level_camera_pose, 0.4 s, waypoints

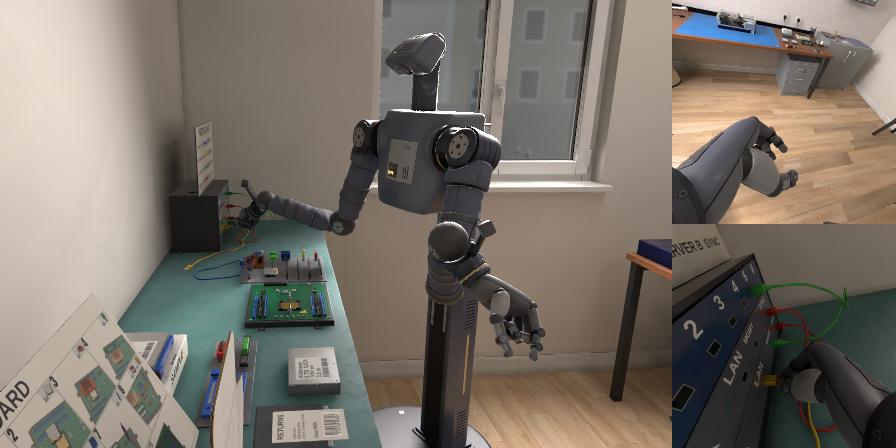R -401 518 1977, -76 65 1, 10 11 99, 0, tips 14 47 124, 15 59 127, 7 43 70, -10 40 63, -21 40 56. L 308 406 768, -2 70 -72, -97 -19 -16, 17, tips 15 -24 124, 15 -69 125, 6 -43 74, -9 -40 65, -22 -39 59. Base. Camera 577, 0 25 97, 100 -1 0
R400630744424565501510511599000t500500500i500500500m500500500r500500500l500500500 L577602442498570428403481484017t500500500i500500500m500500500r500500500l500500500 B500500500

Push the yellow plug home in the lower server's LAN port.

R396630743423564500509511599000t505532483i509456477m500501495r500501495l500501496 L576602442498570428403481484017r500500499
